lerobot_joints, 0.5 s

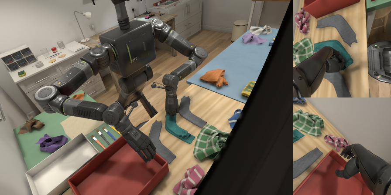R joints 75 78 -85 110 -116 48 -148, 462 -362 971, 0 0 -100, 98 17 0, 55, tips 15 12 124, 21 82 125, 4 82 125, -12 83 121, -28 85 110. L joints 56 18 -87 108 49 -80 33, 302 -22 843, -21 32 -92, -52 77 39, 0, tips 15 -51 122, 21 -59 124, 4 -54 124, -13 -53 122, -27 -55 109. Torso joints 357. Base. Camera 843 -561 1619, -63 44 -64, 68 72 -17
{"right_j1.pos": 74.6, "right_j2.pos": 77.6, "right_j3.pos": -85.0, "right_j4.pos": 110.3, "right_j5.pos": -115.6, "right_j6.pos": 48.0, "right_j7.pos": -148.5, "right_grip.pos": 58, "right_thumb_x.pos": 14.5, "right_thumb_y.pos": 11.7, "right_thumb_z.pos": 124.1, "right_index_x.pos": 21.0, "right_index_y.pos": 82.1, "right_index_z.pos": 125.2, "right_middle_x.pos": 3.9, "right_middle_y.pos": 82.2, "right_middle_z.pos": 125.1, "right_ring_x.pos": -12.4, "right_ring_y.pos": 82.7, "right_ring_z.pos": 121.5, "right_little_x.pos": -27.6, "right_little_y.pos": 85.0, "right_little_z.pos": 109.6, "left_j1.pos": 56.3, "left_j2.pos": 18.4, "left_j3.pos": -86.7, "left_j4.pos": 108.4, "left_j5.pos": 49.1, "left_j6.pos": -80.4, "left_j7.pos": 32.6, "left_grip.pos": 0, "left_thumb_x.pos": 14.6, "left_thumb_y.pos": -50.7, "left_thumb_z.pos": 121.7, "left_index_x.pos": 21.0, "left_index_y.pos": -58.8, "left_index_z.pos": 124.5, "left_middle_x.pos": 3.6, "left_middle_y.pos": -53.6, "left_middle_z.pos": 124.5, "left_ring_x.pos": -12.6, "left_ring_y.pos": -53.3, "left_ring_z.pos": 122.0, "left_little_x.pos": -27.1, "left_little_y.pos": -55.0, "left_little_z.pos": 108.8, "t1.pos": 356.8, "forward.pos": 0.0, "left.pos": 0.0, "turn_left.pos": 0.0}

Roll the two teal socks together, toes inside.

{"right_j1.pos": 74.6, "right_j2.pos": 77.6, "right_j3.pos": -85.0, "right_j4.pos": 110.4, "right_j5.pos": -115.6, "right_j6.pos": 48.1, "right_j7.pos": -148.4, "right_grip.pos": 58, "right_thumb_x.pos": 14.6, "right_thumb_y.pos": 11.5, "right_thumb_z.pos": 124.0, "right_index_x.pos": 21.0, "right_index_y.pos": 82.2, "right_index_z.pos": 125.2, "right_middle_x.pos": 3.9, "right_middle_y.pos": 82.4, "right_middle_z.pos": 125.1, "right_ring_x.pos": -12.4, "right_ring_y.pos": 82.4, "right_ring_z.pos": 121.5, "right_little_x.pos": -27.5, "right_little_y.pos": 85.0, "right_little_z.pos": 109.6, "left_j1.pos": 60.6, "left_j2.pos": 4.8, "left_j3.pos": -86.9, "left_j4.pos": 88.4, "left_j5.pos": 62.3, "left_j6.pos": -92.9, "left_j7.pos": 27.0, "left_grip.pos": 0, "left_thumb_x.pos": 16.0, "left_thumb_y.pos": -57.0, "left_thumb_z.pos": 118.9, "left_index_x.pos": 20.6, "left_index_y.pos": -53.8, "left_index_z.pos": 123.1, "left_middle_x.pos": 3.7, "left_middle_y.pos": -52.4, "left_middle_z.pos": 124.0, "left_ring_x.pos": -12.6, "left_ring_y.pos": -53.4, "left_ring_z.pos": 122.0, "left_little_x.pos": -27.1, "left_little_y.pos": -55.1, "left_little_z.pos": 108.8, "t1.pos": 356.8, "forward.pos": 0.2, "left.pos": -0.2, "turn_left.pos": 0.0}
